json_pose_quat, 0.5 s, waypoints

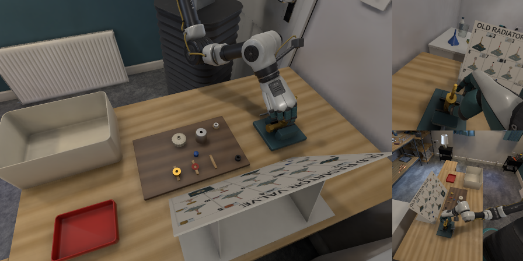R 627 -316 111, 27 31 -91, 81 -59 3, 23, tips 15 19 125, 15 70 125, 6 43 74, -10 40 66, -21 39 59. Base. Camera 702 -825 584, -41 46 -79, 75 67 -1
{"arm": {"position": [0.627, -0.316, 0.111], "rotation": [0.079, -0.871, -0.445, -0.193], "gripper": 0.023, "thumb": [0.015, 0.019, 0.125], "index": [0.015, 0.070, 0.125], "middle": [0.006, 0.043, 0.074], "ring": [-0.010, 0.040, 0.066], "little": [-0.021, 0.039, 0.059]}, "base": [0.000, 0.000, 0.000]}

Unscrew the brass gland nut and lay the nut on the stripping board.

{"arm": {"position": [0.625, -0.302, 0.109], "rotation": [0.065, -0.877, -0.448, -0.162], "gripper": 0.015, "thumb": [0.014, 0.026, 0.124], "index": [0.015, 0.069, 0.125], "middle": [0.006, 0.043, 0.075], "ring": [-0.010, 0.040, 0.067], "little": [-0.021, 0.039, 0.060]}}
